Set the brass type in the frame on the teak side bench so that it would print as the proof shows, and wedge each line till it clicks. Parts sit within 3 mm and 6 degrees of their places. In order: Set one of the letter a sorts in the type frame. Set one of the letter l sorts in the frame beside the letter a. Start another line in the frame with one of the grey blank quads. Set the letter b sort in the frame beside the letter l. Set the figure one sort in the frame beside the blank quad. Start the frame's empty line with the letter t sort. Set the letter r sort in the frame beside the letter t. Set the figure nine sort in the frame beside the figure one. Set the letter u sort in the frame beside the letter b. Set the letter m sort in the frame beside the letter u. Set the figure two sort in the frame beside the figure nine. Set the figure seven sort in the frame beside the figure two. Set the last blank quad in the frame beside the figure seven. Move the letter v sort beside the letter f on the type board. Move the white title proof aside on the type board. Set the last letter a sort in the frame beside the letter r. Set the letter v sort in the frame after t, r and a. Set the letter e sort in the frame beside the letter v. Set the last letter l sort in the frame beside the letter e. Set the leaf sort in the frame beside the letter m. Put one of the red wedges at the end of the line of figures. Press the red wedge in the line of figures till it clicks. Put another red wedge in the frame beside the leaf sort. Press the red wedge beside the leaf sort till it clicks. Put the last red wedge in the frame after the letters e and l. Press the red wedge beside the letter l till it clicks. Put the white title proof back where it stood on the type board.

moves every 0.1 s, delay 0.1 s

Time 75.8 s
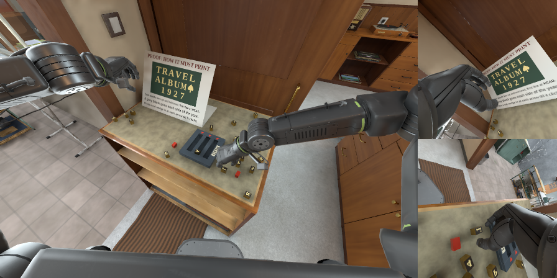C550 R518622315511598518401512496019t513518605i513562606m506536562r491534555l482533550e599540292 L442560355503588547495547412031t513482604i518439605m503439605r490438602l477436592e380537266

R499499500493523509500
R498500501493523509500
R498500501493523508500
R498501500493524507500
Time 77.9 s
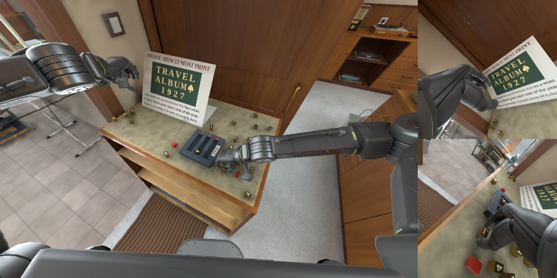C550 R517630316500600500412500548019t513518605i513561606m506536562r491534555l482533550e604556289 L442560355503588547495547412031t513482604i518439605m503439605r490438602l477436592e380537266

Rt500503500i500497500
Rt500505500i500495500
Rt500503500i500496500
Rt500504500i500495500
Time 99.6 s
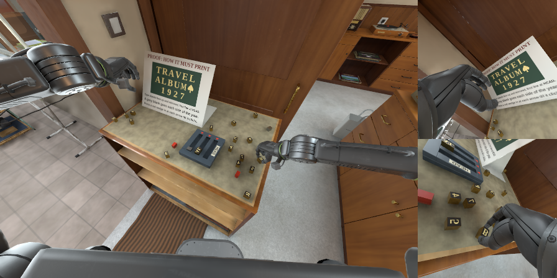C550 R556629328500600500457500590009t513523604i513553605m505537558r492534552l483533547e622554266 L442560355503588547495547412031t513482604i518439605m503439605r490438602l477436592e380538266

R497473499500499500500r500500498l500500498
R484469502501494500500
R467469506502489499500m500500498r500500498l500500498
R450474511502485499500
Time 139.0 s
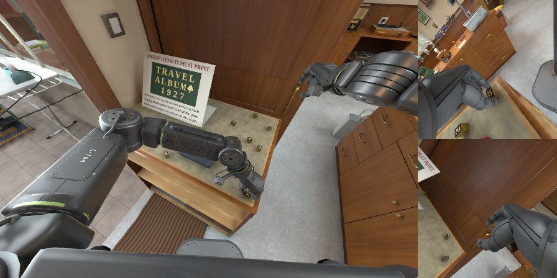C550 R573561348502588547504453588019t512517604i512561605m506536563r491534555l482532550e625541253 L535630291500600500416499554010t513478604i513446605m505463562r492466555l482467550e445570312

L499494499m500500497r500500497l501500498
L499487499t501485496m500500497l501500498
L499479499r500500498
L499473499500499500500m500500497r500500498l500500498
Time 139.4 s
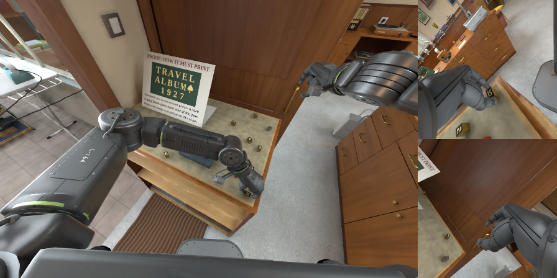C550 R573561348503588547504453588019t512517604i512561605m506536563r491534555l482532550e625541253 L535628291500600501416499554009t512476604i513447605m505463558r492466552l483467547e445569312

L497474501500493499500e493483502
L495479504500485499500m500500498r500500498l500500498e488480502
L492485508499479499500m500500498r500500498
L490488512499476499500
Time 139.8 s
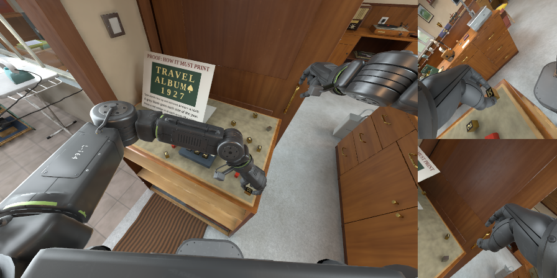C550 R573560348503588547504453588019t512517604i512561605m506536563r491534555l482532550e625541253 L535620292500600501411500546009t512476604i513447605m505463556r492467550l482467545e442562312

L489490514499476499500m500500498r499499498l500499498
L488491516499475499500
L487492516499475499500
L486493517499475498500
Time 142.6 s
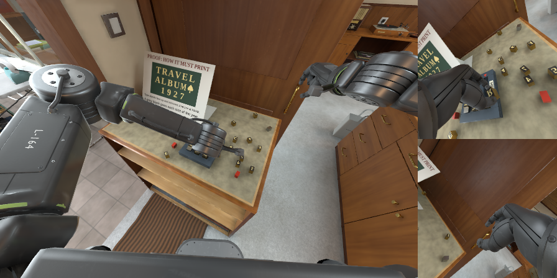C550 R574561348503588547504453588019t512517604i512561605m506536563r491534555l482532550e626541253 L510613325504600499491499400009t513476604i513447605m505462552r492464547l482465543e436540310

L490500508500475501500e529469495
L491501508500475501500e530471494
L491501508500475501500e531473493
L491502508500475501500e531476492
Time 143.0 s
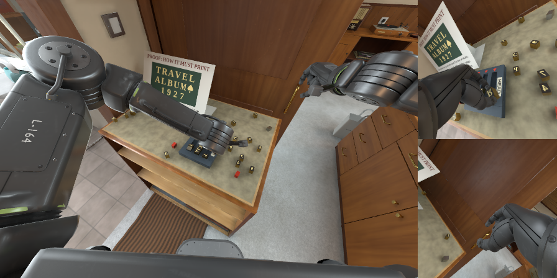C550 R573561348503588547504453588019t512517604i512561605m506536563r491534555l482532550e626541253 L507613328503600499519498402009t513476604i513447605m505462552r492464547l482465543e445530308

L491502507500475502500e526486495
L491503506500475502500e525490495
L491503506500475502500e524493496
L491504506500475501500e523497497
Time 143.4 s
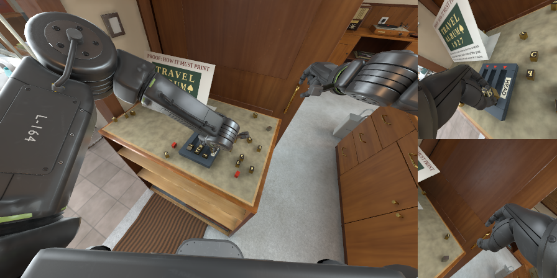C550 R573561348503588547504453588019t512517604i512561605m506536563r491534555l482532550e625541253 L504614331502600499545498411009t513476604i513447605m505462552r492464547l482465543e453526307

L492504505501475501500e521499498
L493505504501475501500e518505500
L493506504501475501500
L494507503500475501500
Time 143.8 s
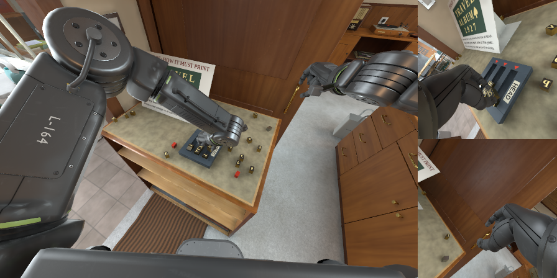C550 R573561348503588547504453588019t512517604i512561605m506536563r491534555l482532550e625541253 L502616333501600500568500427009t513476604i513447605m505462552r492464547l482465543e459527306

L495507503500475500500e514511502
L496507501500476500500e517508500
L497505500501483500500e515503498
hold
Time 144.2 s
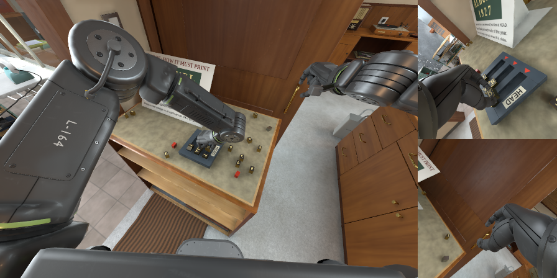C550 R573561348503588547504453588019t512517604i512561605m506536563r491534555l482532550e625541253 L500619334500600500586500448009t513476604i513447605m505462552r492464547l482465543e463529306

hold
hold
hold
L497506500496500494500
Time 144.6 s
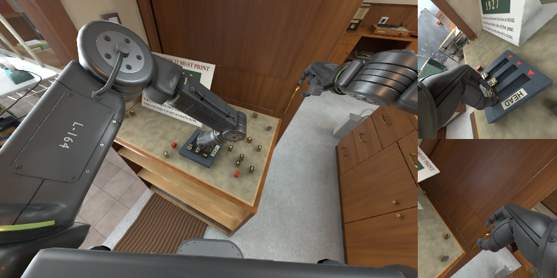C550 R573561348503588547504453588019t512517604i512561605m506536563r491534555l482532550e625541253 L500619334500600501588500453009t513476604i513447605m505462552r492464547l482465543e464529306

L495513501494499489500e475513509
L494515501494499489500e475514509
L495512500
L497506500499500498500
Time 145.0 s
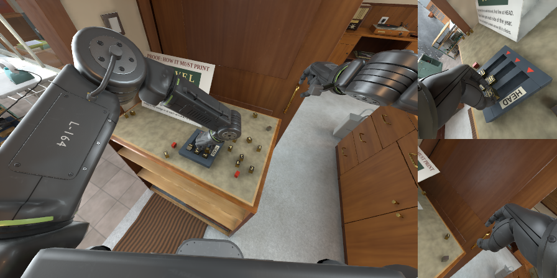C550 R573561348502588547504453588019t512517604i512561605m506536563r491534555l482532550e625541253 L499623335509599495588490454009t513476604i513447605m505462552r492464547l482465543e457532308

L498503499501500502500
L500503498503500506500
L501505497505500508500e517508500
L500506496504500507500e513510501
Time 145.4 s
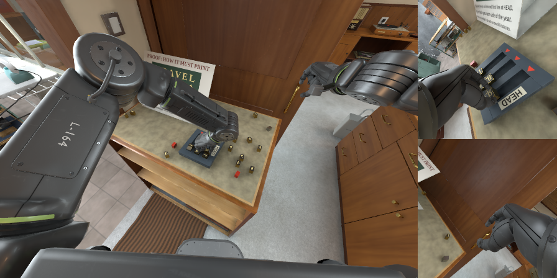C550 R573561348502588547504453588019t512517604i512561605m506536563r491534555l482532550e625541253 L499624335507600496588492454009t513476604i513447605m505462552r492464547l482465543e460533309

L498506495
hold
hold
hold
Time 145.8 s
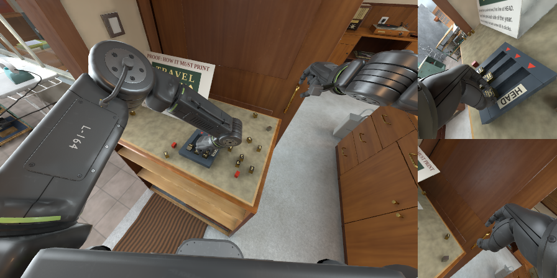C550 R573561348503588547504453588019t512517604i512561605m506536563r491534555l482532550e625541253 L499626333502600499589498454009t513476604i513447605m505462552r492464547l482465543e461535309

hold
Lt500488496i501510497
Lt500496499i500503499
Lt500501500i500499500
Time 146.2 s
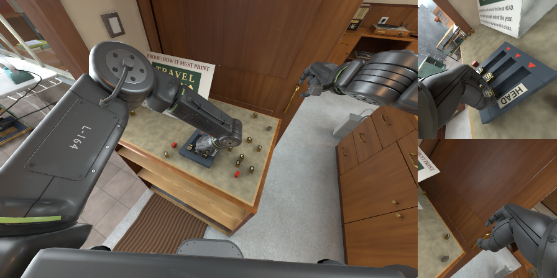C550 R573561348502588547504453588019t512517604i512561605m506536563r491534555l482532550e625541253 L499626333502600499589498454010t512477604i513447605m505462552r492464547l482465543e461535309

Lt500501500i500499500
Lt500502500i500498500
Lt500502500i500498500
Lt500502500i500497500
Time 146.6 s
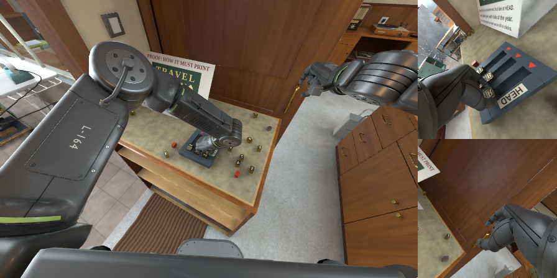C550 R573561348503588547504453588019t512517604i512561605m506536563r491534555l482532550e625541253 L499626333502600499589498454014t512479605i513444605m505462552r492464547l482465543e462535309

Li500498500
L499498498m500501504r500500502l500501502
L500493498i500499500m500501505r500501503
L500485498i500499500m500500505r500502506l501502504e500489497
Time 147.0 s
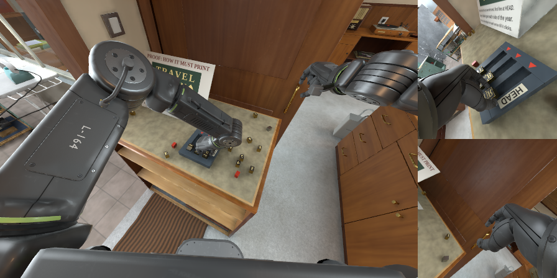C550 R573561348503588547504453588019t512517604i512561605m506536563r491534555l482532550e625541253 L499626333502600499589498454015t512480605i513442605m505463555r492465548l482466544e461535309

L500474499i500499500m500500505l500500503e500479493
L501467499500501500500t500502500i500497500m500499503r500500503l501501504e500474491
L509468503502507498500m500500502r500500503e498478492
L518475507503514497500m500500502r500500502e497490497
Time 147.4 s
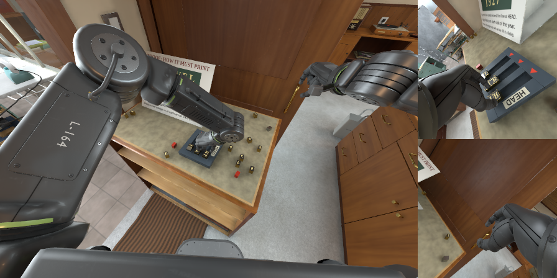C550 R573561348502588547504453588019t512517604i512561605m506536563r491534555l482532550e625541253 L500617333502600500588498452018t512482604i513439605m505462560r492466553l482467549e461528306

L529487513504520495500l500500501e500505502
L537496518504522494500m500501502r500500501e501520507
L544504522505523493500e503531510
L548508525505523493500e505542512
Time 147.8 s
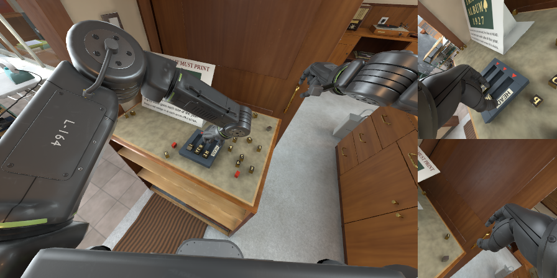C550 R573561348503588547504453588019t512517604i512561605m506536563r491534555l482532550e625541253 L511614339508600502574496433019t512482604i513439605m505463562r492466555l482467550e461531308

L551511527506523493500e509548511
L553512528506523493500e512551508
L555512528507522493500e517552504
L556511526507522494500e520554501
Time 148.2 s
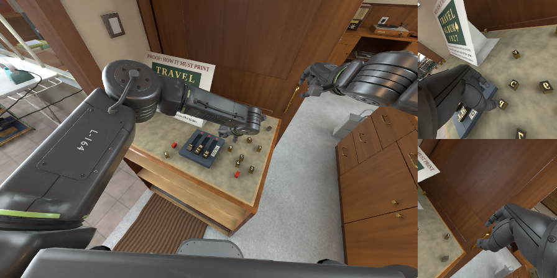C550 R573561348503588547504453588019t512517604i512561605m506536563r491534555l482532550e625541253 L529618348516599504555495416018t512482604i513439605m505463562r492466555l482467550e465547310

Re500501501 L552509522507520494500e521549497
L546509517507519495500e520544494
L537510511506517496500e515537493
L528512506505515496500e510532494
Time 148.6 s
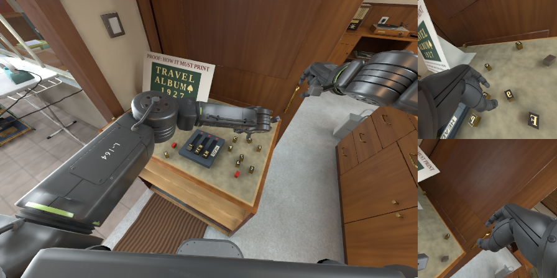C550 R573561348503588547504453588019t512517604i512561605m506536563r491534555l482532550e625541253 L545621354521598506535498406018t512482604i513439605m505463562r492466555l482467550e471561309

L517510502
hold
hold
hold
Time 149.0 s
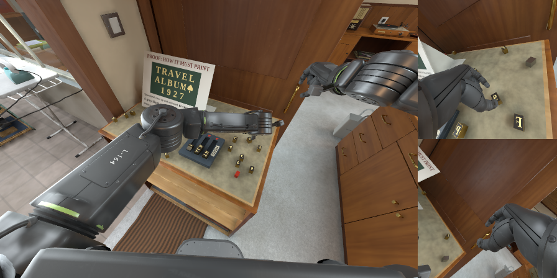C550 R573561348503588547504453588019t512517604i512561605m506536563r491534555l482532550e625541253 L549623355524597506527500404018t512482604i513439605m505463562r492466555l482467550e473566308

hold
hold
L499508499e499511497
L499516498501500499500e499521496
L499520497e500525495
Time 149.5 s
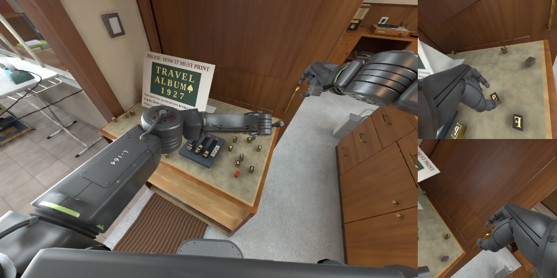C550 R573561348502588547504453588019t512517604i512561605m506536563r491534555l482532550e625541253 L549625355525597507527500404018t512482604i513439605m505463562r492466555l482467550e473568308

L499517498e502519496
L499511498e503511497
Le502506498
hold
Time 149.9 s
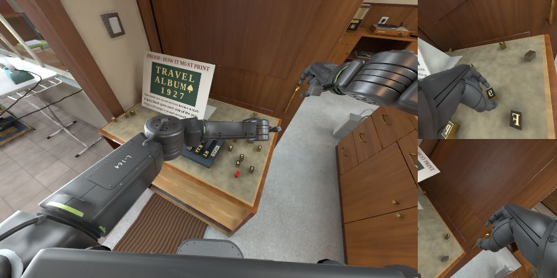C550 R573561348503588547504453588019t512517604i512561605m506536563r491534555l482532550e625541253 L549630355525597507527500404018t512482604i513439605m505463562r492466555l482467550e473573307

Lt500498500i500502500
Lt500495500i500503500
Lt500499500i500501500
Lt500496499i500504499
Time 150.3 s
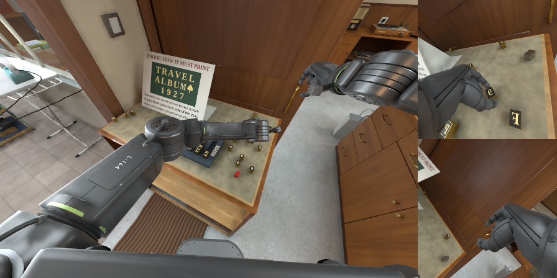C550 R573561348503588547504453588019t512517604i512561605m506536563r491534555l482532550e625541253 L549630355525596507527500404013t512479604i513442605m506464562r492466555l482467550e473573307

Lt500498500i500502500
Lt500496500i500504500
hold
Lt500496500i500504500
Lt500501500i500504500
Lt500497499i500502499
Lt501491498i501507498m500500498r500500499l500500499
Lt502485496i502512496m500500497r500500497l500500498
L499498499t502485495i502513496l501500498
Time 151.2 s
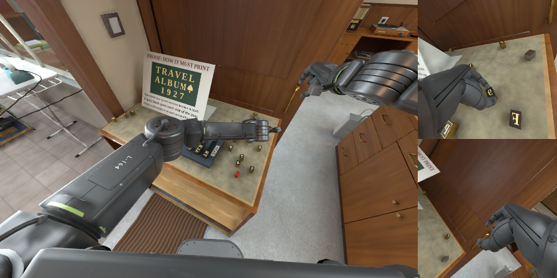C550 R573561348503588547504453588019t512517604i512561605m506536563r491534555l482532550e625541253 L549630355525596507527500404008t513475604i513445605m506463561r492466554l482467549e473573307

L499493499i502514496m500500497l501500498
L499487499t501486496m500500497r500500498l501500498
L498478499r500500498
L498474499500502500500m500500497r500500498l500500498
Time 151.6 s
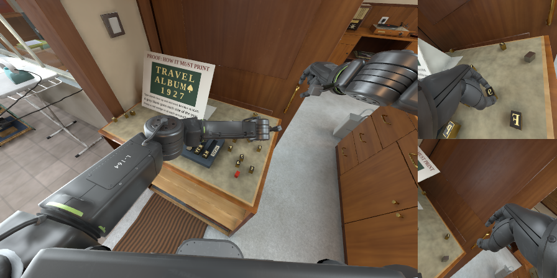C550 R573561348502588547504453588019t512517604i512561605m506536563r491534555l482532550e625541253 L549627355525596508527500404008t513475604i513445605m506463557r492466551l483467547e472572307

L496475499500508500500
L493480499500515501500m500500498r500500498l500500498
L489485498500520501500m500500498r500500498
L486489497500522502500
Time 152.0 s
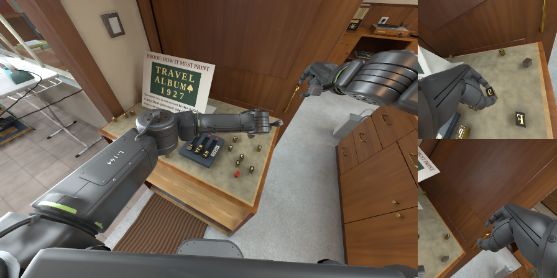C550 R573561348502588547504453588019t512517604i512561605m506536563r491534555l482532550e625541253 L548620355525597504515501401008t513475604i513445605m506463555r492466549l482467544e467569310

L484491496500523502500e469492507
L483492496500524502500m500499499r500499499l500499499e468491506
L482492496500524502500
L481493495500524502500
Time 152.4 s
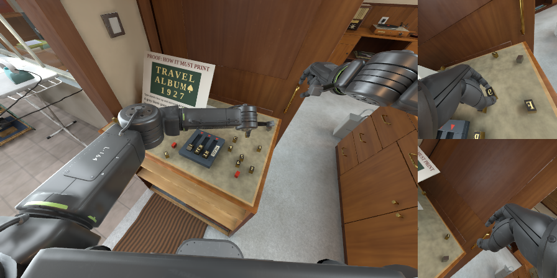C550 R573561348502588547504453588019t512517604i512561605m506536563r491534555l482532550e625541253 L543618354523597498489501401008t513475604i513445605m506463553r492466548l482466544e456566312

L480494494500524502500
L480494494500523501500r499499499l500499499
L480494494500523501500
L480494494499523502500
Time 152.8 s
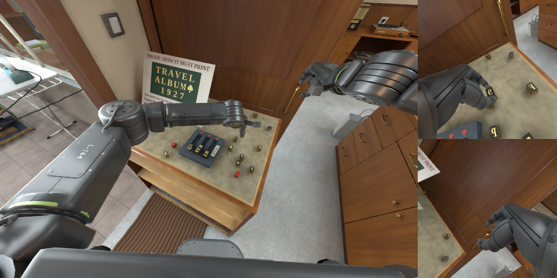C550 R573561348502588547504453588019t512517604i512561605m506536563r491534555l482532550e625541253 L537616352520598493463501407008t513475604i513445605m506462553r491465547l482465543e446564312

L480494493499524502500e476492499
L480495493499524502500e479492499
L479495493499524501500
L479496493499523501500
